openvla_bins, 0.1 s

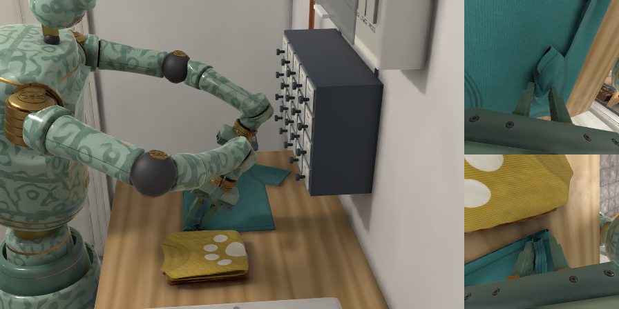R -90 166 1536, -50 79 36, -86 -42 -28, 27. L -32 37 1778, -49 79 38, -87 -40 -28, 26. Base. Camera 1631, -1 -89 -46

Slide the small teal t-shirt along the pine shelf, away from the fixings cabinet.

129 127 128 128 128 128 84 129 128 128 128 128 129 85 128 128 128
